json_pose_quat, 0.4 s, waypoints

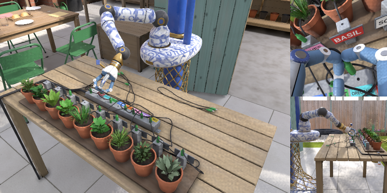R 676 44 113, 87 6 -49, -37 -57 -73, 1, tips 0 -3 132, 11 7 132, -8 5 133. Base. Camera 1262 795 736, -64 -49 -58, -60 80 -1
{"arm": {"position": [0.676, 0.044, 0.113], "rotation": [0.257, -0.772, 0.386, -0.436], "gripper": 0.001, "thumb": [0.000, -0.003, 0.132], "index": [0.011, 0.007, 0.132], "middle": [-0.008, 0.005, 0.133]}, "base": [0.000, 0.000, 0.000]}

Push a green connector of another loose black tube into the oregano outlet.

{"arm": {"position": [0.683, 0.048, 0.092], "rotation": [0.279, -0.752, 0.409, -0.435], "gripper": 0.000, "thumb": [0.000, 0.000, 0.130], "index": [0.008, 0.004, 0.130], "middle": [-0.004, 0.002, 0.130]}}
